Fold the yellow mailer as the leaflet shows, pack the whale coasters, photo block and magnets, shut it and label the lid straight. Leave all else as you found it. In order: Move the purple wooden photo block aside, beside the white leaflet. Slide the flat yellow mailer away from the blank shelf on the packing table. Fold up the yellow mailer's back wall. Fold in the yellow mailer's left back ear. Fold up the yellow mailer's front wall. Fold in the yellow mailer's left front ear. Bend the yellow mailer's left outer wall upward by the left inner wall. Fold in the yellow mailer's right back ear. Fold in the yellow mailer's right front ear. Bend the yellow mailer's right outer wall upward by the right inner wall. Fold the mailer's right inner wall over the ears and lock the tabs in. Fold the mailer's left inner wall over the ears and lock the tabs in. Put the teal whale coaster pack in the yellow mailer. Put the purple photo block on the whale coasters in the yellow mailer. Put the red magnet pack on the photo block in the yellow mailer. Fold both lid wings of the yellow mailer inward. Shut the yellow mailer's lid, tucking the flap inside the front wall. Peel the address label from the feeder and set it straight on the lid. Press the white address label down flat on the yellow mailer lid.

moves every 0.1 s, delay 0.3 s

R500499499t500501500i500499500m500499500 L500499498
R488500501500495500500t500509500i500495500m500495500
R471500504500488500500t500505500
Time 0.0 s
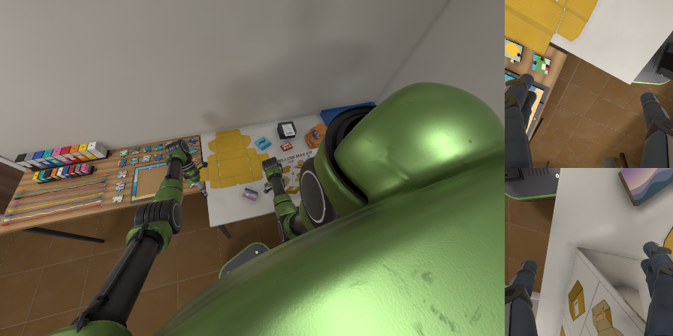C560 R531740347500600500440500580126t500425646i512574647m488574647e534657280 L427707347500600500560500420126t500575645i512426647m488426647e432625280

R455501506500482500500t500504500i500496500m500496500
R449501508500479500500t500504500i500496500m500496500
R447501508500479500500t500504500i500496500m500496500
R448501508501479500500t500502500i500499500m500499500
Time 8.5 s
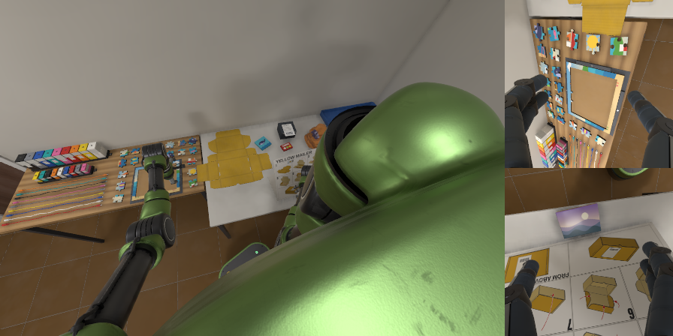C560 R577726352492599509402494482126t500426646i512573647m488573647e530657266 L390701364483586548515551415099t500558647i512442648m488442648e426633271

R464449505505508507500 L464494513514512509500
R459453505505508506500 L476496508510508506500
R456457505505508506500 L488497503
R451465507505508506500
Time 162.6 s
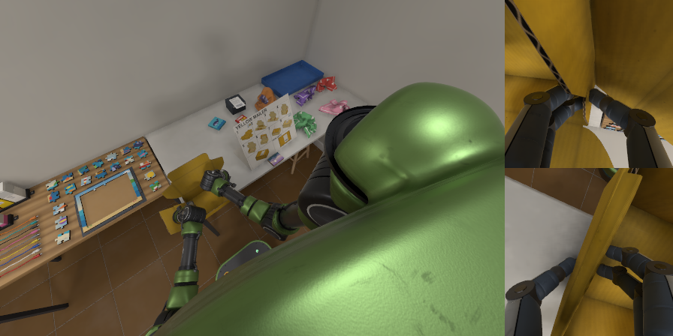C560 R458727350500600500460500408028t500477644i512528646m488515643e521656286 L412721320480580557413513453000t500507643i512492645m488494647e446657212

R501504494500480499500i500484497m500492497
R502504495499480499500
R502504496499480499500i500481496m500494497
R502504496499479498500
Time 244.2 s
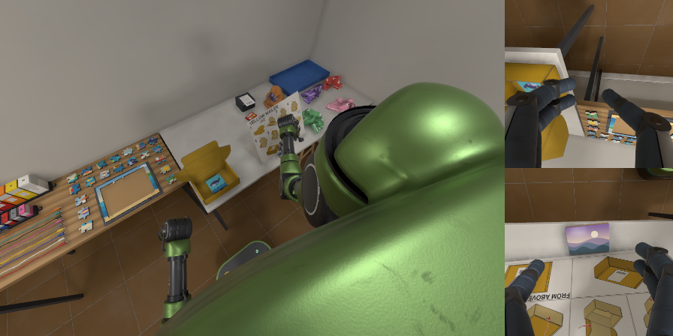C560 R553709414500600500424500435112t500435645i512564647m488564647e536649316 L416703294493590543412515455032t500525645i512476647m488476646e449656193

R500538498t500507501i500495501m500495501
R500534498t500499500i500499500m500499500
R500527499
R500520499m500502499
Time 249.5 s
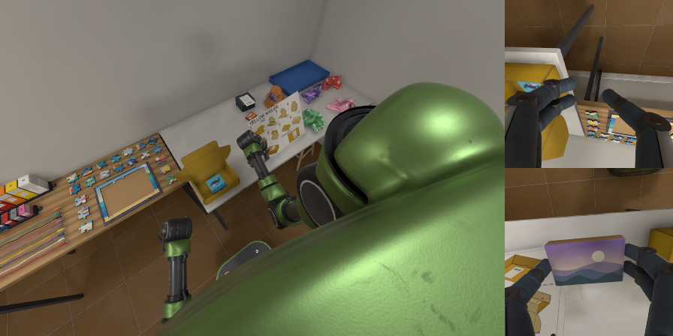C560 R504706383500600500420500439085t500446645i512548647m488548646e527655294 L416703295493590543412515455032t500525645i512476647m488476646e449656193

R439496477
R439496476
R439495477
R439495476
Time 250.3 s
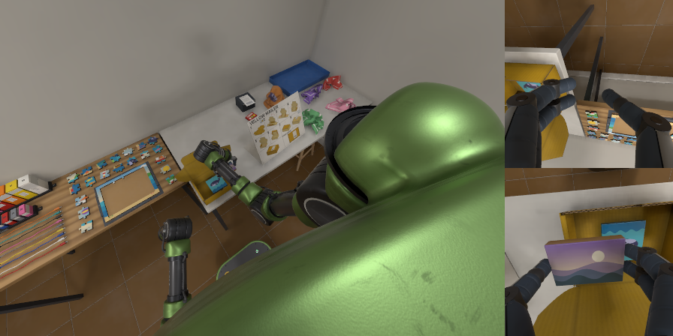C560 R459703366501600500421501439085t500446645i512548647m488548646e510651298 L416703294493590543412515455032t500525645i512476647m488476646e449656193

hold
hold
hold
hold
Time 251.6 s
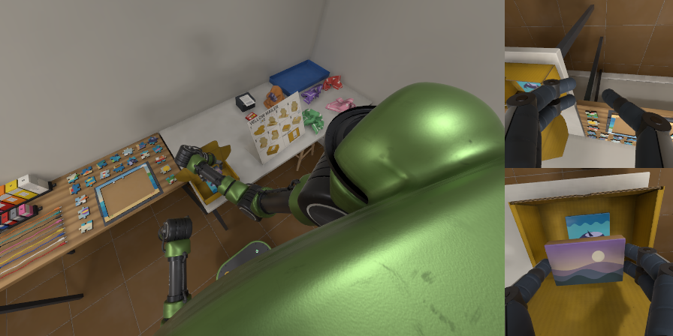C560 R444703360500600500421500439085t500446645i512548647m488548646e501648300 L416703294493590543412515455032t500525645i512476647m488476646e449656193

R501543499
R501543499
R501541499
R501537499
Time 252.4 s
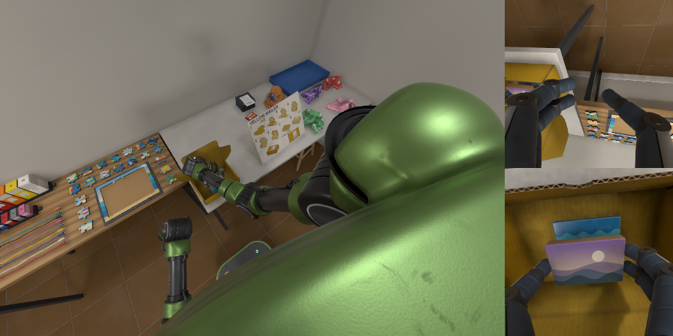C560 R444725360501600500421500439085t500446645i512548647m488548646e499646302 L416703294493590543412515455032t500525645i512476647m488476646e449656193

hold
hold
Rt500507500i500495500m500495500
Rt500499500i500500501m500500501
Rt500498500i500502500m500502500
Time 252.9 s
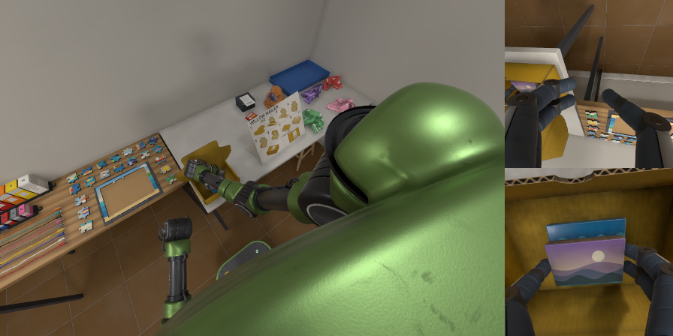C560 R444729360500600500421500439085t500446645i512548647m488548646e497645303 L416703294493590543412515455032t500525645i512476647m488476646e449656193

Rt500497500i500503500m500503500
Rt500497500i500504500m500504500
Rt500493500i500509500m500509500
Rt500496500
Rt500498500
hold
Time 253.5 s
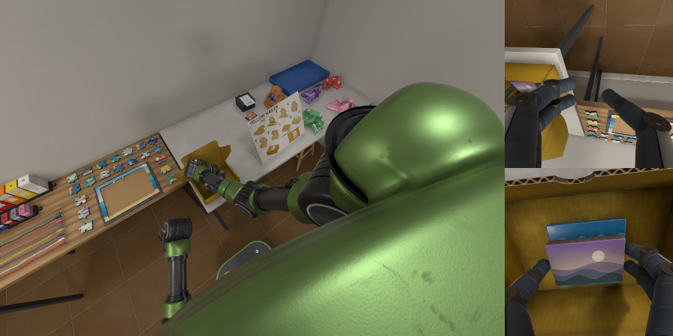C560 R444729360500600500421500439093t500442645i512552647m488552647e497645303 L416703294493590543412515455032t500525645i512476647m488476646e449656193

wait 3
R500489500
R500472500
R501456500
R501449499
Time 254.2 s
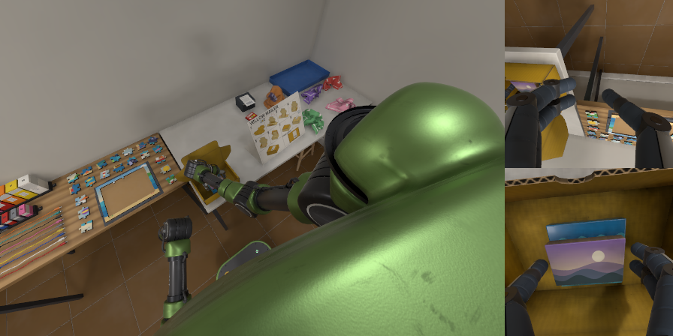C560 R444729360500600500421500439103t500439645i512559647m488559647e497645303 L416703294493590543412515455032t500525645i512476647m488476646e449656193

R507449501
R517452505500501500500
R531458512500502500500
R543467516500503500500
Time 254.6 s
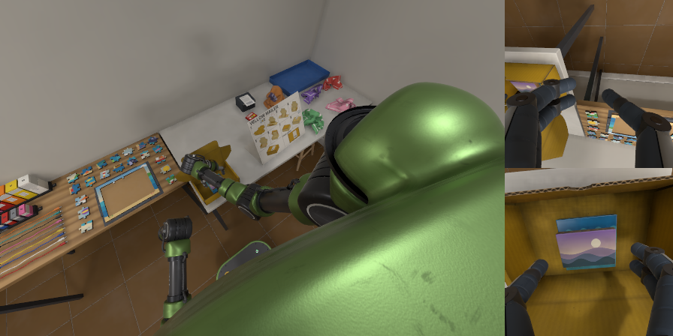C560 R444716360500600500421500439103t500439645i512559647m488559647e500647301 L416703294493590543412515455032t500525645i512476647m488476646e449656193

R551474520500504500500
R555477521500504499500
R556478521500504499500
R555478521500504499500
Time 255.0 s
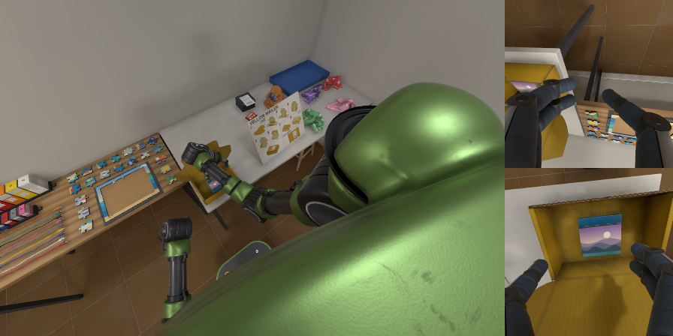C560 R453701364499600500419500441103t500439645i512559647m488559647e507650300 L417703295493590543412515455032t500525645i512476647m488476646e449656193

R555479521500504499500
R555478521500504500500
R556478521500503500500
R555478521500503500500
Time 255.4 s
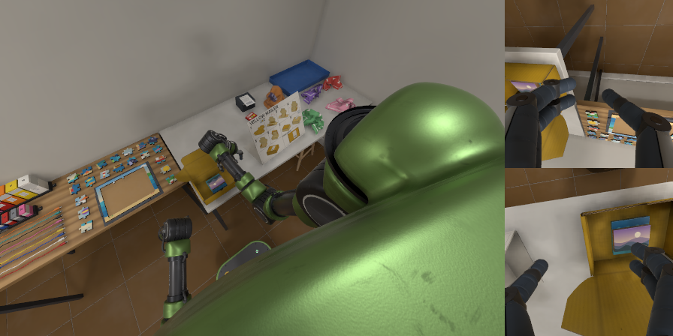C560 R472693372500600500417500445103t500439645i512559647m488559647e515652299 L416703294493590543412515455032t500525645i512476647m488476646e449656193

R555478521500504499500
R555478520500504499500
R555478520501504499500
R555478521501503499500
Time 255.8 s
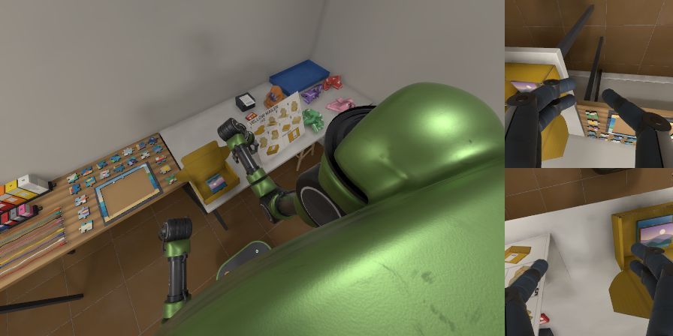C560 R492685380499600500414499448103t500439645i512559647m488559647e521653300 L416703294493590543412515455032t500525645i512476647m488476646e449656193

R554478521501503499500
R554478521500504499500
R555478520500504500500
R555478520500504500500
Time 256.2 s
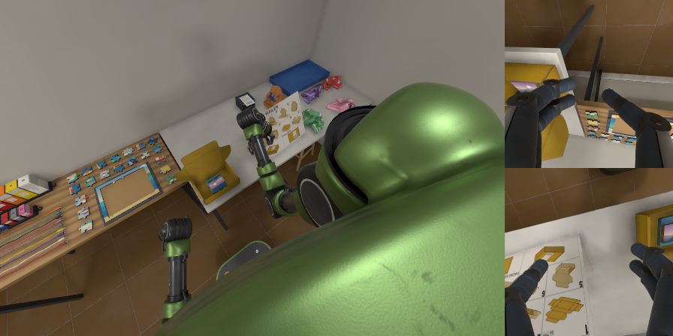C560 R512677387500600500412500453103t500439645i512559647m488559647e525653304 L416703294493590543412515455032t500525645i512476647m488476646e449656193

R555478520500504499500
R554478521500504499500
R555477521501503499500
R555478520501503500500
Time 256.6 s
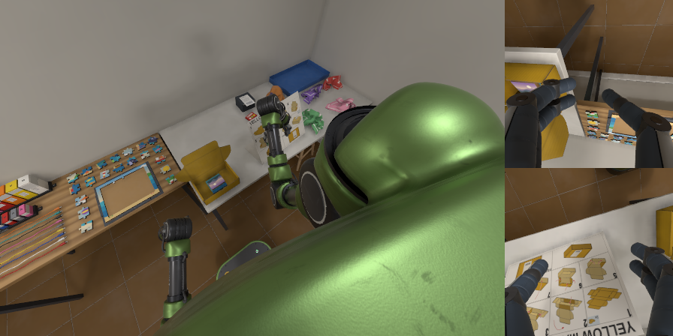C560 R531670395499600500410499457103t500439645i512559647m488559647e529651311 L416703294493590543412515455032t500525645i512476647m488476646e449656193

R555478520500504500500
R554477520500504499500
R554477520501504499500
R554477520501503499500
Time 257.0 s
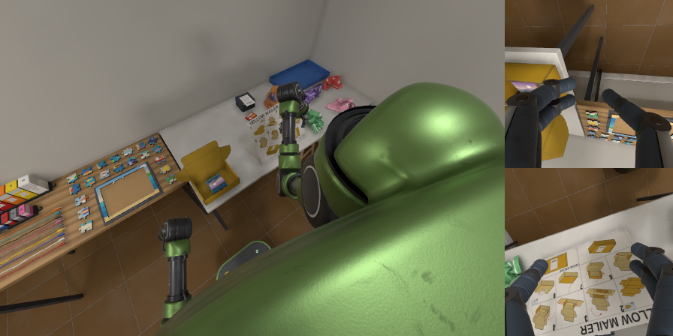C560 R551662403500600500408499461103t500439645i512559647m488559647e535647320 L416703294493590543412515455032t500525645i512476647m488476646e449656193

R544482515500503500500
R526488508
R509495502
R501498499501500499500
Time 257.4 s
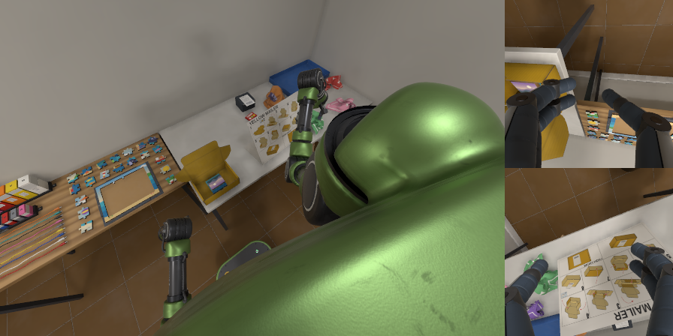C560 R571654411500600500406500465103t500439645i512559647m488559647e543640330 L416703294493590543412515455032t500525645i512476647m488476646e449656193

hold
R499499498
B501498502
B504491509
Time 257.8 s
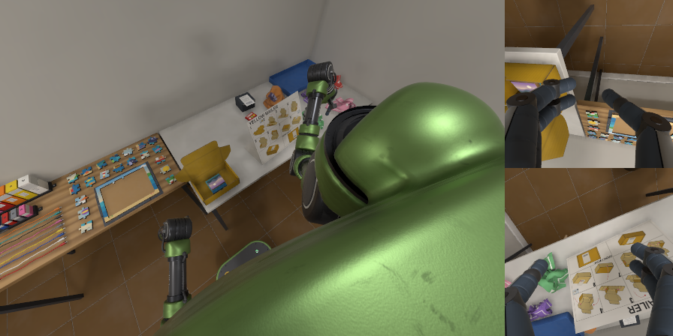C560 R577651414500600500406500467103t500439645i512559647m488559647e546637334 L416703294493590543412515455032t500525645i512476647m488476646e448656193

B509481519
B515472528
B519464537
B523456544
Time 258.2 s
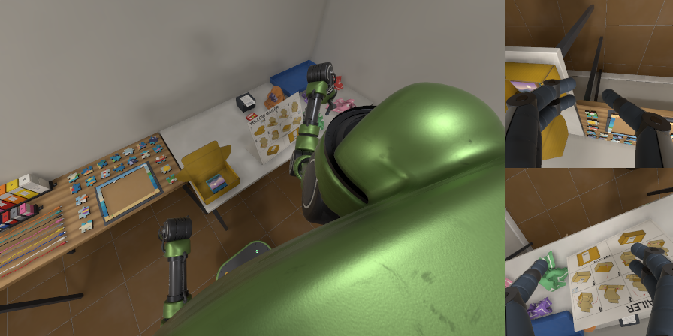C560 R578651414500600500406500467103t500439645i512559647m488559647e547637335 L416703295493590543412515455032t500525645i512476647m488476646e449656194

B526450550
B529446555
B531444558
B532443559
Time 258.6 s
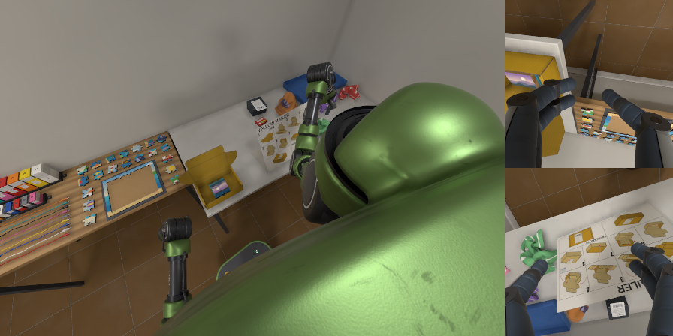C560 R577651414500600500406500467103t500439645i512559647m488559647e546637334 L416703295493590543412515455032t500525645i512476647m488476646e449656194

B531444558
B529446556
B527450551
B524456546
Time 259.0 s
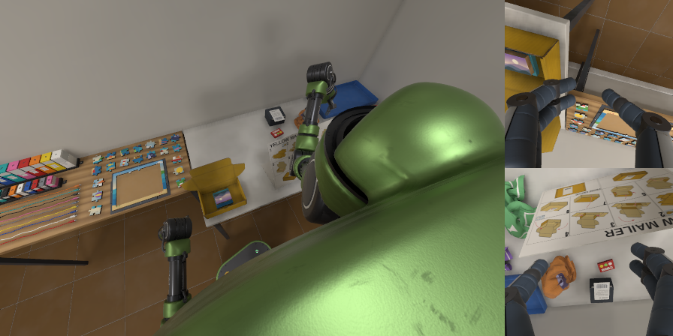C560 R577652414500600500406500467103t500439645i512559647m488559647e545637334 L416703295493590543412515455032t500525645i512476647m488476646e448656194

B520463539
B515471530
B510479521
B505489511
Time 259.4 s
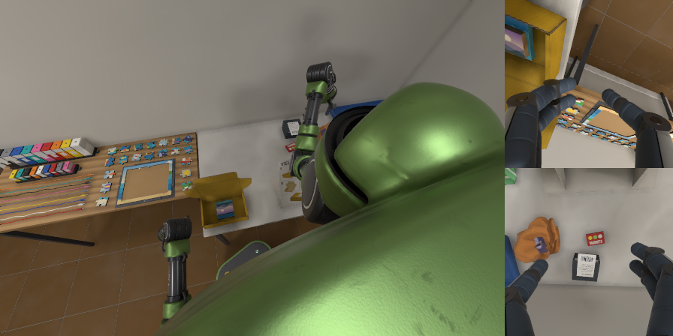C560 R577652413500600500406500467103t500439645i512559647m488559647e545637332 L416703294493590542412514455032t500525645i512476647m488476646e448656192

hold
hold
hold
hold
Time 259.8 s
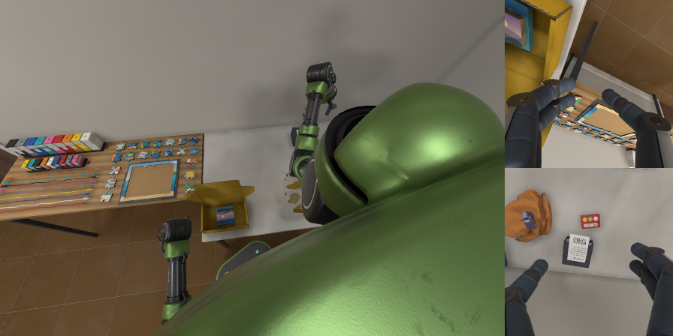C560 R577652413500600500406500467103t500439645i512559647m488559647e545637332 L416703293493590542412514454032t500525645i512476647m488476646e448656191

hold
hold
hold
hold
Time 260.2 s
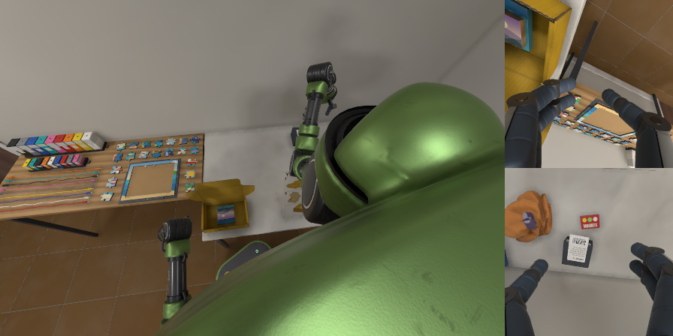C560 R577651414500600500406500467103t500439645i512559647m488559647e546637334 L416703295493590543412515455032t500525645i512476647m488476646e449656194

hold
hold
hold
hold
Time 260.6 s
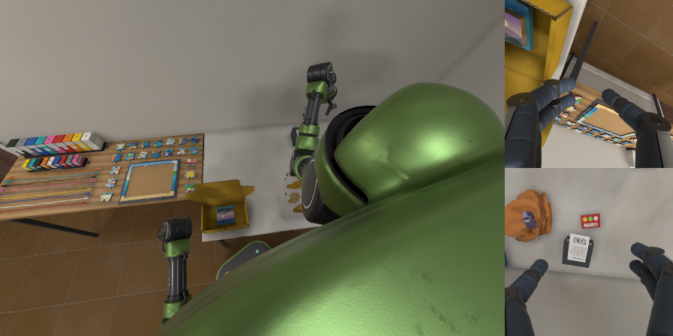C560 R577652414500600500406500467103t500439645i512559647m488559647e546637333 L416703294493590543412514455032t500525645i512476647m488476646e448656193

R500520499
R499542498
R499558496
R499559496
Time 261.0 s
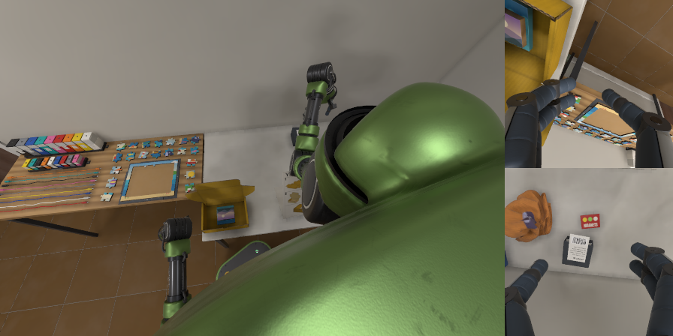C560 R577652414500600500406500467103t500439645i512559647m488559647e546637334 L416703294493590543412515455032t500525645i512476647m488476646e449656193

R499559497
R499560497
R499560497
R499560497
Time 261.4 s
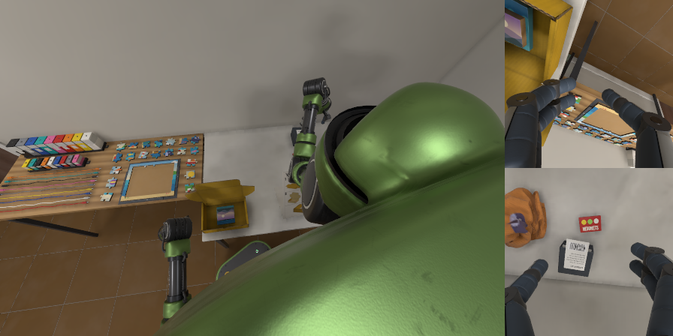C560 R577669413500600500406500467103t500439645i512559647m488559647e545642327 L416703294493590543412515455032t500525645i512476647m488476646e449656193

R499560497
R499556498
R499538498
hold
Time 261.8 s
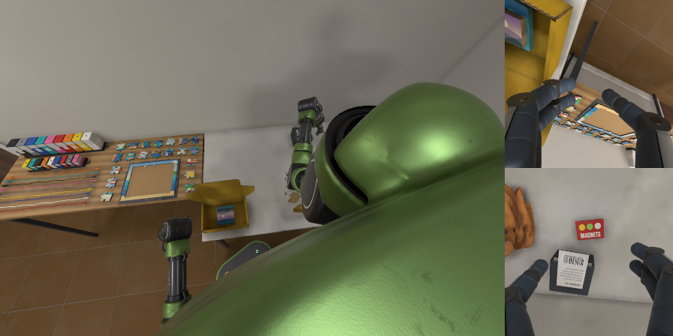C560 R577691413500600500406500467103t500439645i512559647m488559647e544645323 L416703294493590543412515455032t500525645i512476647m488476646e449656193

hold
hold
hold
hold
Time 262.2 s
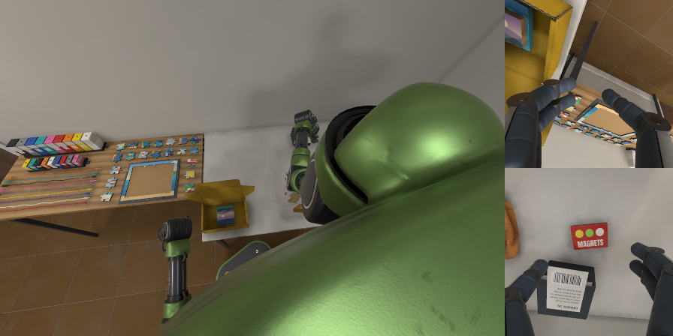C560 R577707413500600500406500467103t500439645i512559647m488559647e544645322 L416703294493590543412515455032t500525645i512476647m488476646e449656193

hold
R499498498
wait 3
R499516498t500504500i500497500m500497500
R499533497t500504501i500499500
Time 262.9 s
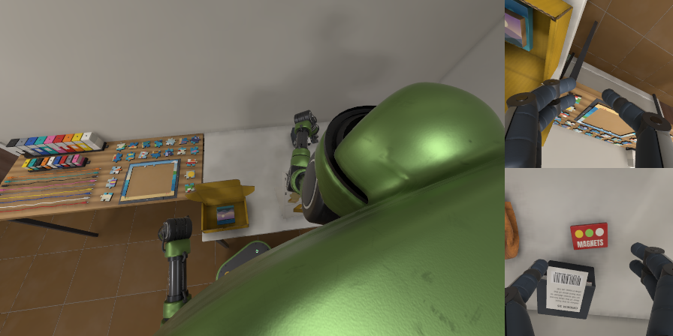C560 R576706412500600500406500467103t500439645i512559647m488559647e543645322 L416703294493590543412515455032t500525645i512476647m488476646e449656193

R498545497t500503500i500498500
R498545497t500503500i500498500m500497500
R498542498t500507501i500495501m500495501
R499538498t500501500i500500499m500499500
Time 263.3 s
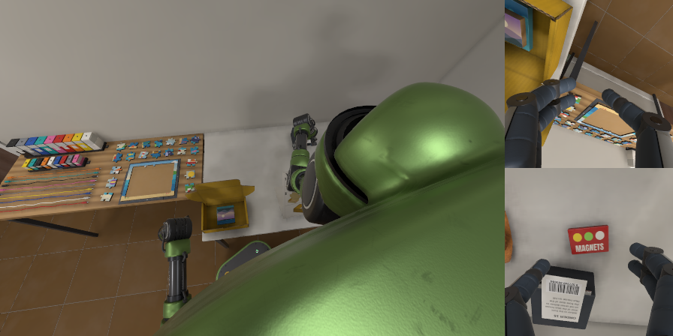C560 R576714412500600500406500467098t500442646i512558647m488557647e544645322 L416703294493590543412515455032t500525645i512476647m488476646e449656193

R499530498t500498500i500500499m500501500
R500522499i500501499
R500512498
R500504499
